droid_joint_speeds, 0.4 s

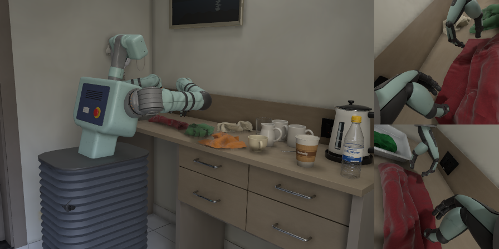R joints 97 26 -59 78 90 -86 67, 595 85 908, -13 6 -99, 85 51 -8, 31, tips 12 17 104, 18 61 105, 4 61 105. L joints 77 67 -46 86 112 -83 29, 621 249 903, -16 -3 -99, -85 52 12, 30, tips 13 -18 104, 18 -60 105, 3 -61 105. Torso joints 147. Base. Camera -797 -1386 1259, 68 70 -20, 72 -70 2

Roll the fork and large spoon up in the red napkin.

[-0.13, 0.08, 0.13, 0.08, 0.11, 0.13, -0.82, 0.61, 0.000, 0.000, 0.000, 0.000, 0.000, 0.000, 0.000, 0.000, 0.000, -0.08, -0.07, 0.16, -0.17, 0.24, -0.10, -0.83, 0.62, 0.000, 0.000, 0.000, 0.000, 0.000, 0.000, 0.000, 0.000, 0.000, 0.000, 0.000, 0.000, 0.000]
